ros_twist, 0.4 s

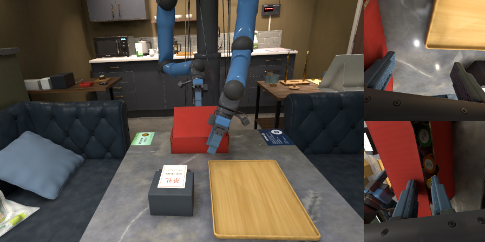R 432 -42 894, 70 4 -72, -72 -4 -70, 26. L 679 13 818, 21 -37 -91, 98 4 21, 93. Base. Camera 1431 4 1226, -92 -12 -37, -11 99 -5

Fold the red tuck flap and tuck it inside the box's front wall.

right_twist: {linear: {x: 0.054, y: 0.005, z: -0.076}, angular: {x: 0.01, y: -0.15, z: 0.00}}
right_gripper: {position: 0.026}
left_twist: {linear: {x: 0.000, y: 0.000, z: 0.000}, angular: {x: 0.00, y: 0.00, z: 0.00}}
left_gripper: {position: 0.094}
cmd_vel: {linear: {x: 0.000, y: 0.000}, angular: {z: 0.000}}
